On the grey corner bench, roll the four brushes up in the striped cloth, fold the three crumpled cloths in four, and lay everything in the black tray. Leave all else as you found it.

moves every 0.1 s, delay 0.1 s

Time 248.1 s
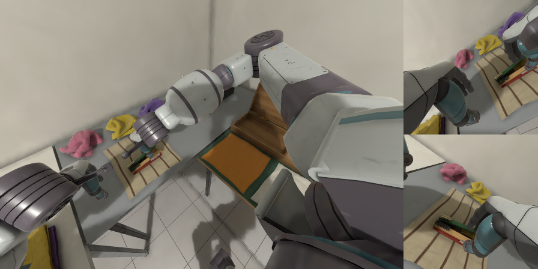C548 R436630337500600500428499570028t522534653i530582655m506583655e550541375 L411617293500600500570500429048t521477653i530409655m506409654e363593183 E455548

R522500506500501500500 L511513509t500498500i500500499m499500500
R525501506 L512514508i500499500m500500501
R527501507 L512515509
R528501508 L512516509
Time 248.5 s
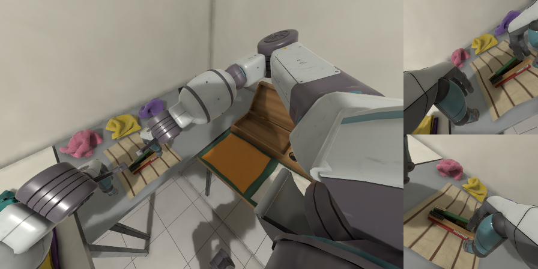C548 R448630340499600500429499570028t522534653i530582655m506583655e564541374 L416624297500600500570500429045t521474653i530410655m506409655e366598189 E455548

R528501507500501499500e532499494 L511515509m500500499
R525501506e528498494 L510513508
R520500505e525499494 L508510507
R516501504e522500495 L506509505
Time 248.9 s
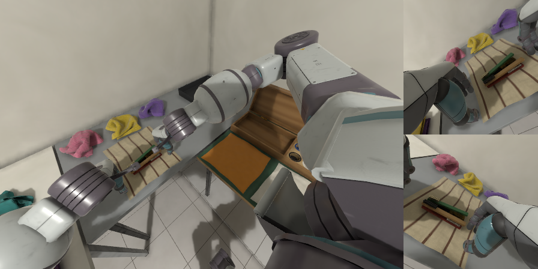C548 R457631343500600500430500571028t522534653i530582655m506583655e574541372 L420629300500600500570500429045t521474653i530410655m506409654e368601193 E455548

R510500503e512500496 L504505503
R505501502e505500498
Re502498500 L500500500
hold
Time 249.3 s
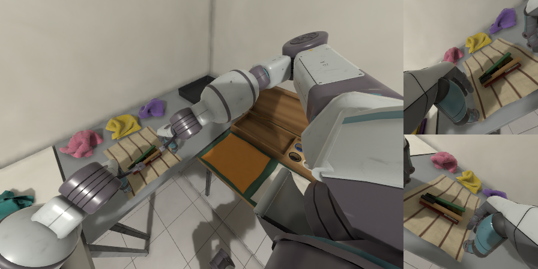C548 R461631344500600500430500571028t522534653i530582655m506583655e580541370 L422631301500600500570500429045t521474653i530410655m506409654e369603194 E455548

hold
R500503499t500497500i500503500m500503500 L500503500t500497500i500503500m500502500
R501507498 L501507499t500495500i500505500m500504500
R502512497m500502500 L502512499m500504500
